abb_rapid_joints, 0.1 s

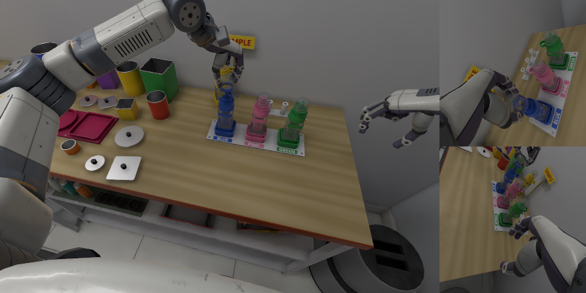R joints 92 71 -83 105 109 -65 -27, 510 -280 193, -1 0 -100, 51 86 0, 58, tips 15 10 124, 24 83 125, 6 83 125, -10 40 66, -21 39 60. L joints 84 39 -69 94 77 -71 14, 615 110 213, 1 0 -100, -76 65 0, 33, tips 15 -19 124, 24 -67 125, 7 -68 125, -10 -43 56, -22 -42 51. Torso joints 654. Base. Camera 123 17 539, 60 14 -79, 23 -97 0
T_ROB_R: MoveAbsJ [91.8,71.3,-83.0,105.4,109.4,-65.0,-27.2], vmax, fine, tool0;
T_ROB_R: g_MoveTo 57.6;
T_ROB_R: Set_thumb [14.7,10.4,124.3];
T_ROB_R: Set_index [24.3,83.1,125.1];
T_ROB_R: Set_middle [6.1,83.0,125.2];
T_ROB_R: Set_ring [-10.3,40.4,65.7];
T_ROB_R: Set_little [-21.3,38.8,59.9];
T_ROB_L: MoveAbsJ [84.3,38.6,-69.4,93.7,77.4,-71.1,13.5], vmax, fine, tool0;
T_ROB_L: g_MoveTo 33.0;
T_ROB_L: Set_thumb [14.8,-19.5,124.0];
T_ROB_L: Set_index [23.8,-67.1,125.4];
T_ROB_L: Set_middle [6.6,-67.8,125.2];
T_ROB_L: Set_ring [-10.0,-43.4,55.5];
T_ROB_L: Set_little [-21.9,-41.7,50.9];
Set_torso [653.9];
Set_base [0.0,0.0,0.0];

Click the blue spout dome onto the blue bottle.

T_ROB_R: MoveAbsJ [91.8,71.2,-83.0,105.4,109.4,-65.0,-27.2], vmax, fine, tool0;
T_ROB_R: g_MoveTo 57.8;
T_ROB_R: Set_thumb [14.8,10.5,124.3];
T_ROB_R: Set_index [24.2,83.3,125.1];
T_ROB_R: Set_middle [6.1,83.2,125.2];
T_ROB_R: Set_ring [-10.3,40.5,65.4];
T_ROB_R: Set_little [-21.0,38.7,59.9];
T_ROB_L: MoveAbsJ [83.3,38.8,-69.3,93.5,77.6,-70.2,13.2], vmax, fine, tool0;
T_ROB_L: g_MoveTo 17.7;
T_ROB_L: Set_thumb [16.7,-39.4,119.3];
T_ROB_L: Set_index [22.2,-56.9,122.4];
T_ROB_L: Set_middle [6.3,-58.7,122.2];
T_ROB_L: Set_ring [-10.2,-43.7,55.3];
T_ROB_L: Set_little [-21.3,-41.0,51.2];
